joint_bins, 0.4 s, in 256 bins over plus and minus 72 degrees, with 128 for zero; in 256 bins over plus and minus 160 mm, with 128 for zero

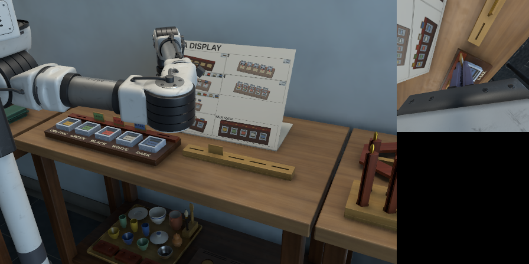R joints 76 85 -87 123 88 -95 89, 631 -102 908, 0 0 -100, -67 -74 0, 3. Torso joints 647. Base. Camera -128 -781 1377, 70 54 -46, 59 -80 -4

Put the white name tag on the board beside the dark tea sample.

121 124 124 131 123 129 190 0 130 128 128 128
